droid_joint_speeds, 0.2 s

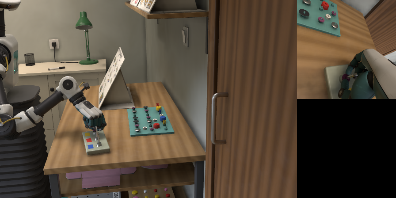R joints 18 37 117 15 -95 41, 486 -417 31, 0 0 -100, 85 -53 0, 6, tips 18 32 107, 18 60 109, 6 44 68, -10 41 61, -21 40 55. Torso joints 238. Base. Camera 552 -1772 594, 12 95 -30, 99 -13 -3

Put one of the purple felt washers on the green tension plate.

[-0.01, -0.01, -0.01, -0.01, 0.02, -0.01, 1.00, -0.001, 0.007, -0.002, -0.001, -0.006, -0.002, 0.000, 0.000, 0.000, 0.000, 0.000, 0.000, 0.000, 0.000, 0.000, 0.000, 0.000, 0.000, 0.00]
